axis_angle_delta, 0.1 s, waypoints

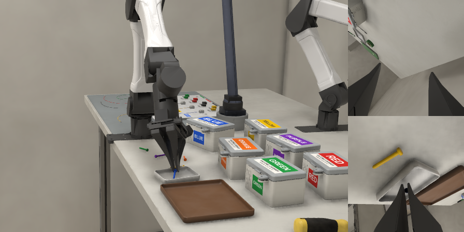R 403 -275 872, 58 -3 -81, 37 90 23, 6. L 292 344 989, 73 -25 -63, -15 85 -51, 75. Camera 1541 -546 1283, -95 22 -24, 22 98 2

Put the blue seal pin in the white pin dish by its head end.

right position: 0.1 0.0 0.0; rotation: -0.04 1.00 0.00 0.2; gripper: 0.2
